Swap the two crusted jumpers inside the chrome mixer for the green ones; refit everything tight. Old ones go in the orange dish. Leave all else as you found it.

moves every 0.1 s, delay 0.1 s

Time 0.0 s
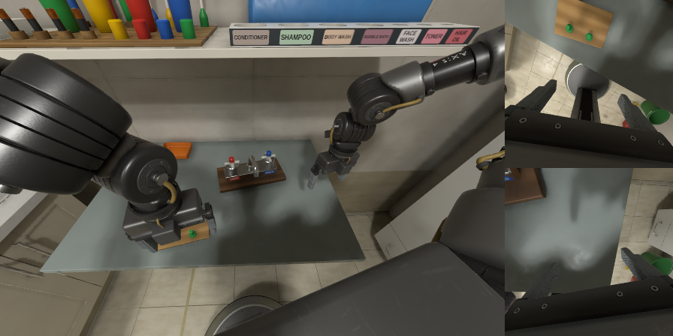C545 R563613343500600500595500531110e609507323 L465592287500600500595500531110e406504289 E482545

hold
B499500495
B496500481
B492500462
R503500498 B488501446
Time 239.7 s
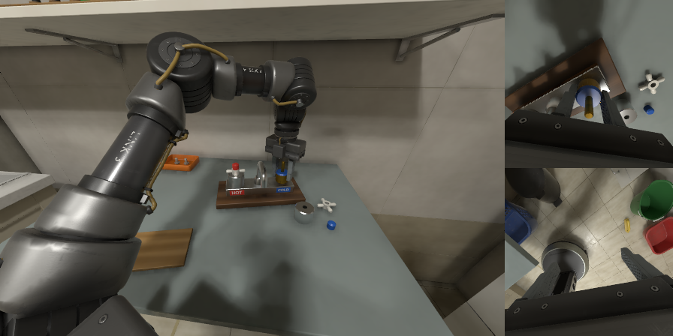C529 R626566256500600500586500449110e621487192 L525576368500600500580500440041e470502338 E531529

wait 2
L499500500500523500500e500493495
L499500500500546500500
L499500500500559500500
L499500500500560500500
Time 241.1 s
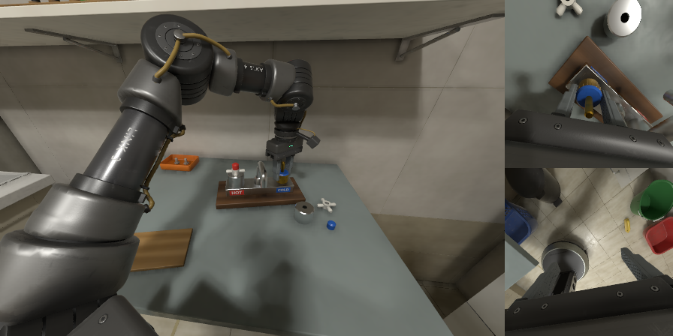C529 R626566256500600500586500449110e620487192 L525576368500600499413499450041e470498334 E531529

L499500500501559499500e497502503
L499500500500560499500
L499500500500559499500e497499501
L499500500500560499500e496502503
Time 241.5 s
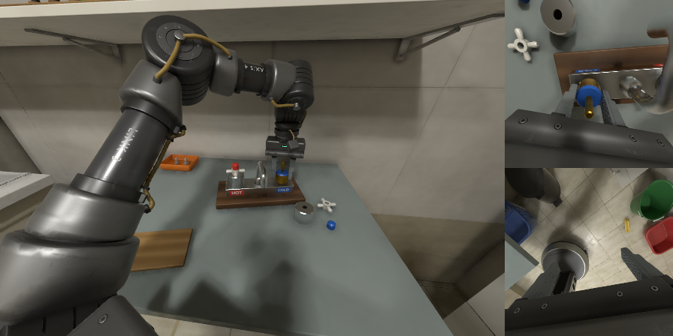C529 R626566256500600500586500449110e621487192 L525576368499600500405499530041e471498334 E531529

L499500500500559499500
L499499500500559499500e497500500
L499499500500559499500e497502503
L499499500500559499500e497503504
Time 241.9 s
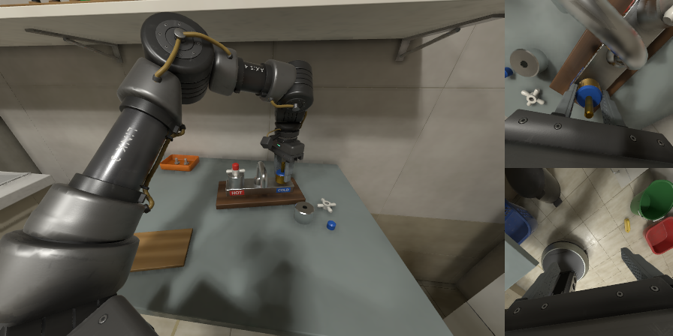C529 R626566256500600500586500449110e621487192 L525576368499600500459500591041e470497334 E531529

L499499500500559499500
L499499500500560499500e498500501
L499499500500559500500e499501502
L499499500500559500500
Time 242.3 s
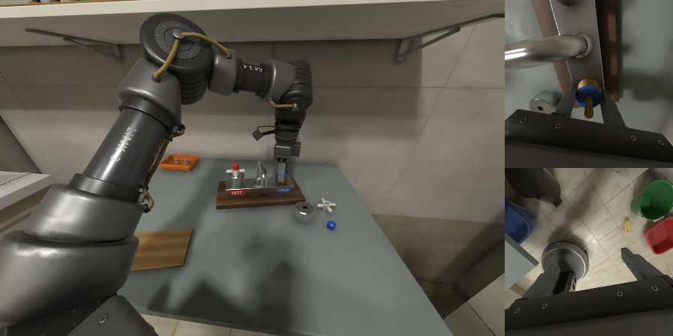C529 R626566256500600500586500449110e621487192 L525576368500600500540500592041e470498334 E531529

L499499500500559500500
L499499500500556500500
L499499500500537500500
L499499500500511500511
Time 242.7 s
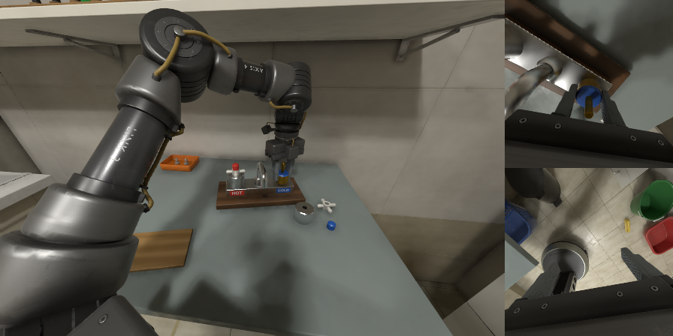C529 R626566256500600500586500449110e621488192 L525576368500600500594500534041e471496333 E531529

L499499500500479500500
L499499500500455500500
L499499500500444500500
L500500500500441500500
